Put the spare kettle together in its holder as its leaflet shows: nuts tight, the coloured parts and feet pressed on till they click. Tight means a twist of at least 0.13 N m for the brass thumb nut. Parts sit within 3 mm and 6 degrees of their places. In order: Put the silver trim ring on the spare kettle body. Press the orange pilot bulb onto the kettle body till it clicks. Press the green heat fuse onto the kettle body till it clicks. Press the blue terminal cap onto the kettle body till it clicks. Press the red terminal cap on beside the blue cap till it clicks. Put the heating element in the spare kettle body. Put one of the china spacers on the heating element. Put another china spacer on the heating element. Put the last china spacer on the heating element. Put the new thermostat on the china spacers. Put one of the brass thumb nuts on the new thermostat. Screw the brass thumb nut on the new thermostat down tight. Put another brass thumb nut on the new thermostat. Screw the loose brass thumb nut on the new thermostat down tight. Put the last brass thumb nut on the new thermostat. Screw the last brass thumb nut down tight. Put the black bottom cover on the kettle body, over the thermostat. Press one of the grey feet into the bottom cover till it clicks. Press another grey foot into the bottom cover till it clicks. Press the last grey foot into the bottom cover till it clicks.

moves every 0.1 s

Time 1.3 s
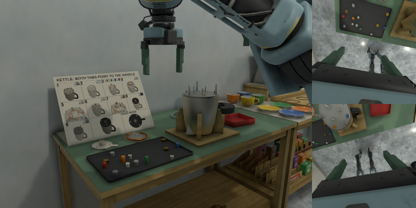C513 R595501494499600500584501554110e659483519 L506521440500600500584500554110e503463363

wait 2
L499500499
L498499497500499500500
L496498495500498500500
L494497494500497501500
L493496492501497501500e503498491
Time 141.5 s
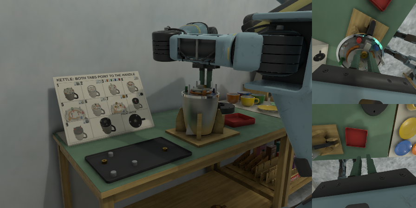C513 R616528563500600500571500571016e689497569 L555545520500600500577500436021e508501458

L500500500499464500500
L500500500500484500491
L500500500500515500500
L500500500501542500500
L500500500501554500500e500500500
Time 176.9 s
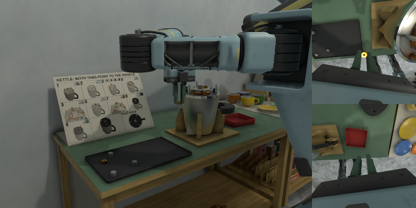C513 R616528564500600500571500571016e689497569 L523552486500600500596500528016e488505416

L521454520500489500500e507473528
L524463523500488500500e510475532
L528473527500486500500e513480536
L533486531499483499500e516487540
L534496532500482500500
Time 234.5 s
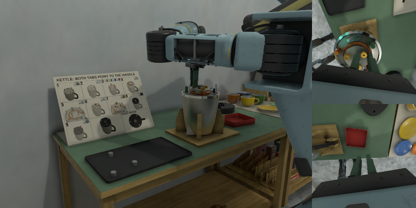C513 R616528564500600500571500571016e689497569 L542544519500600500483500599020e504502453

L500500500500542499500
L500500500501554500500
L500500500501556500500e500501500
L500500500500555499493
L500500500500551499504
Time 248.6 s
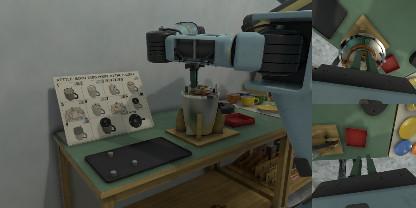C513 R616528564500600500571500571016e689497569 L542545519500600500552500586016e504502453

L500500499500551500500
L500500500500537500500e501499501
L500500500500516500515
L500500500500485500505
L500500500500458500500
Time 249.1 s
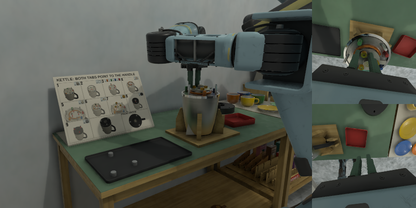C513 R616528563500600500571500571016e689497569 L542545519500600499583500556021e504503453

L500500500500446500500e499497499
L500500500499444501500
L500499500499445501500
L501500500500449500500
L500501499500464500500
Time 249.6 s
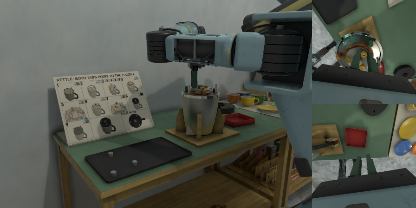C513 R616528564500600500571500571016e689497569 L542545519500600500497500600021e504502453

L500500500500484500491
L500500500500515500500e501497501
L500500500500542500500
L500500500501554500500
L500500500501556499493
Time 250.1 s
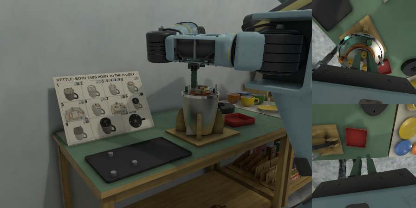C513 R616528564500600500571500571016e689497569 L542545519500600500533500594017e504502453

L500500500500555499504e500500500
L500500500500551499500
L500500500500536500500
L500500500500516500514
L500500500500485500504
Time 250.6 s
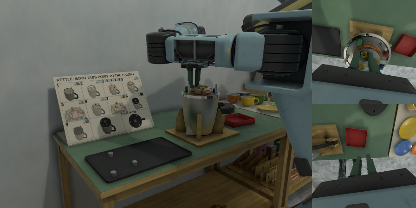C513 R616528564500600500571500571016e689497569 L542545519500600499588501548031e504503453

L500500500500459500500e500497500
L500500500500446501500
L500499500500444501500
L500500500500445500500
L500500500499449500500e500497500
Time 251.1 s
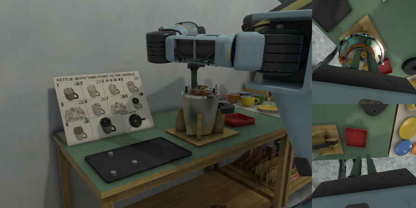C513 R616528564500600500571500571016e689497569 L542545519500600500515500599021e504502452

L500500500499464500500
L500500500500484501491
L500500500500515500500
L500500500500542499500
L500500500501554499500e500501500
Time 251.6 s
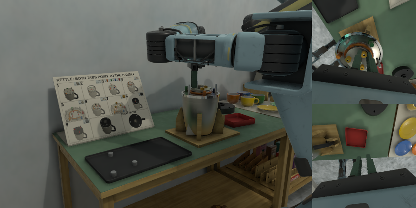C513 R616528564500600500571500571016e689497569 L542545519500600499513501599016e504502453

L500500500501556499494
L500500500501555499500
L500500500500551500500
L500500500500536500500
L500500500500516500515
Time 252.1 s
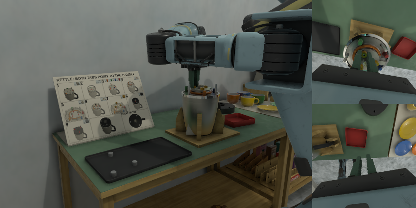C513 R616528564500600500571500571016e689497569 L542545519500600499586500550016e504503453

L500500500500485500505e500496500
L500500500500458500500
L500500500500446500500
L500500500500444501500e500498500
L500500500499445501500
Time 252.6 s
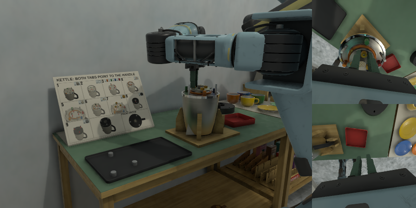C513 R616528564500600500571500571016e689497569 L542545519500600500535500594021e504502453

L500500500500449500500
L500500500500464500500
L500500500500484500491e500496500
L500500500500515500500
L500500500500542500500
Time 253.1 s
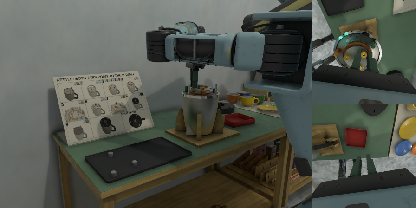C513 R616528564500600500571500571016e689497569 L542545519500600500493500600017e504502452

L500500500500554500500
L500500500501556499500e500501500
L500500500501555499493
L500500500500551499504
L500500500500536500500
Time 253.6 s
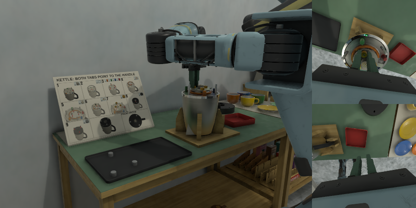C513 R616528563500600500571500571016e689497569 L542545519500600499580500560017e504503453

L500500500500516500514
L500500500500485500504
L500500500500459500500e499496499
L500500500500447500500
L500500500500444501500
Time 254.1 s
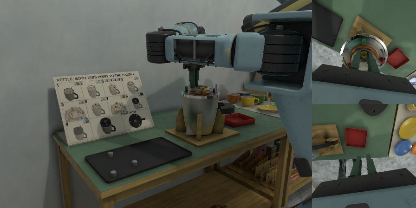C513 R616528564500600500571500571016e689497569 L542545519500600500554500584021e504502452

L500500500499445501500
L500500500499449500500e501497501
L500500500500463500500
L500500500500480500500
L500501500500492500500
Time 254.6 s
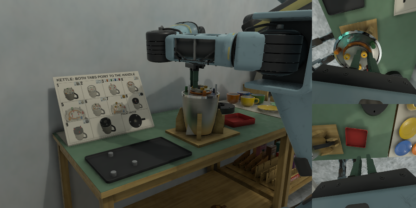C513 R616528563500600500571500571016e689497569 L542545519500600500481501598021e504502452

hold
hold
L500500500500524500491
L500500500500547500500
L500500500500555499500e500500500
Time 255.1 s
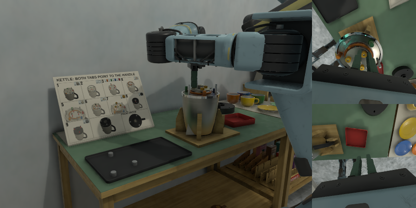C513 R616528563500600500571500571016e689497569 L542545519500600499513501599016e504502453

L500500500501555499500
L500500500501555499494
L500500500500552500500
L500500500500536500500
L500500500500515500515
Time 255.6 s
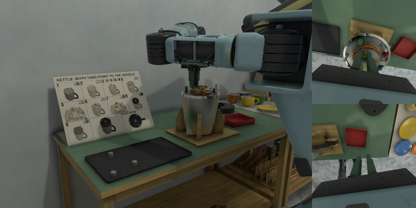C513 R616528564500600500571500571016e689497569 L542545519500600499586501550016e504503453

L500500500500485500505e500496500
L500500500500459500500
L500500500500446500500
L500500500500444501500e499498498
L500500500499445501500
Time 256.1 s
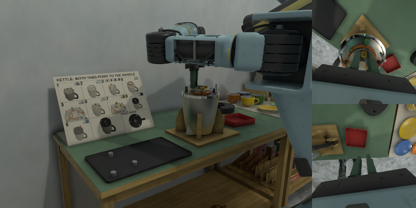C513 R616528564500600500571500571016e689497569 L542545519500600500535500594021e504502453

L500500500499449500500
L500500500500464500500
L500500500500484500491
L500500500500515500500e500497500
L500500500501542500500
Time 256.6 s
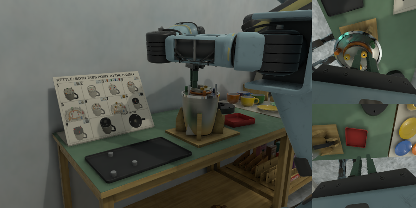C513 R616528563500600500571500571016e689497569 L542545519500600499486501599017e504502453

L500500500501554500500
L500500500500556499493
L500500500500555499504e501500501
L500500500500551499500
L500500500501536500500
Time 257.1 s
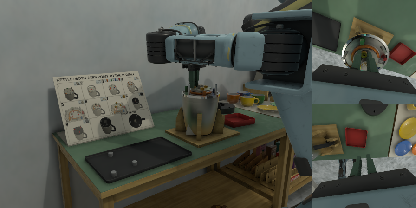C513 R616528564500600500571500571016e689496569 L542545519500600499580501560017e504503453

L500500500501516500515
L500500500500485500504
L500500500499459500500e500498500
L501500500499447500500
L500500500500444501500
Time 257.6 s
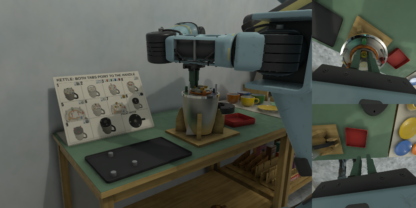C513 R616528564500600500571500571016e689497569 L542545519500600499554501584021e504503453

L500500500500445501500e500497500
L500500500500449500500
L500500500500464500500
L500500500500484500491
L500500500500515500500
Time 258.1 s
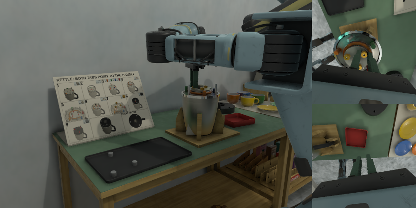C513 R616528564500600500571500571016e689497569 L542545519500600500483500599017e504502452

L500500500500542500500e500499500
L500500500500554500500
L500500500500555499495
L500500500500555499500
L500500500501552499500e500500500
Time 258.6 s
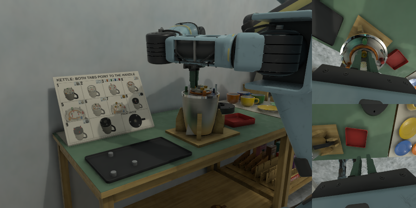C513 R616528563500600500571500571016e689497569 L542545519500600499560501580016e504503453

L500500500501537499500
L500500500500516500515
L500500501500485500505
L500500501500458500500
L500500500500446500500e500497500
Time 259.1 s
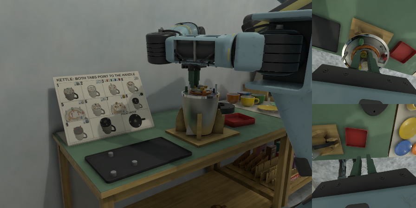C513 R616528564500600500571500571016e689497569 L542545519500600500570500571021e504503453

L500500499499444501500
L500500500499445501500
L500500500500449501500
L500500500500464500500e499498499
L500500500500484500491
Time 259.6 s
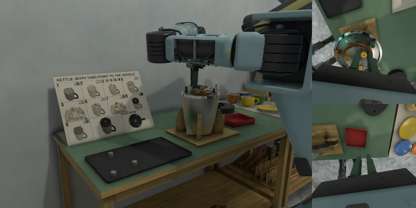C513 R616528564500600500571500571016e689497569 L542545519500600500487500599021e504502452

L500500500500515500500
L500500500500542500500
L500500500501554499500e500501500
L500500500501555499493
L500500500500555499504
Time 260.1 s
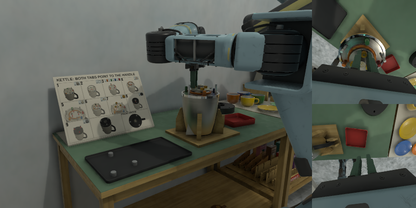C513 R616528564500600500571500571016e689497569 L542545519500600500552500586017e504502452

L500500500500551499500
L501500500500536500500
L501500500500516500515
L500500500500485500504e500496500
L500500500500458500500
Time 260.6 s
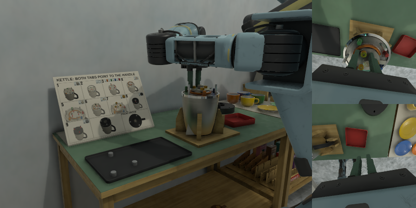C513 R616528564500600500571500571016e689497569 L542545519500600499582501557022e504503453

L500500500500447501500
L500500500500444501500e500497500
L500500500500445500500
L499499500500449500500
L500500500499464500500
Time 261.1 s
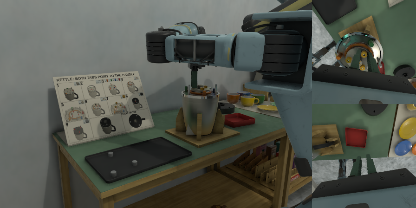C513 R616528564500600500571500571016e689497569 L542545519500600500497500600021e504502452

L500500500500484500491
L500500500500515500500
L500500500500542500500e501498501
L500500500501554500500
L500500500501556499500
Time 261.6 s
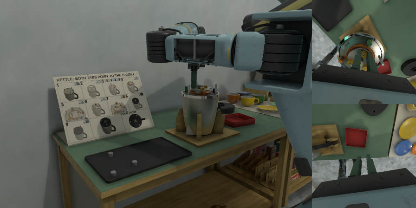C513 R616528564500600500571500571016e689497569 L542545519500600500533500594016e504502452

L500500500500555499494
L500500500500551500500e500500500
L500500500500537500500
L500500500500516500514
L500500500500485500505
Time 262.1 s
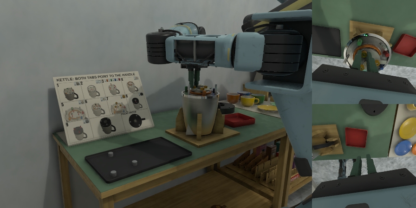C513 R616528564500600500571500571016e689497569 L542545519500600499588501547022e504503453

L500500500500458500500
L500500500500446500500e500497500
L500500500499444500500
L500500500499445501500
L500501500500449501500e500498500
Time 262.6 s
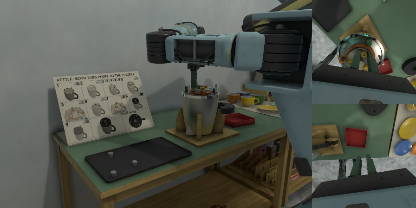C513 R616528563500600500571500571016e689497569 L542545519500600499515501599021e504502453

L500500500500464501500
L500499500500480500500
L500500500500492500500
hold
hold
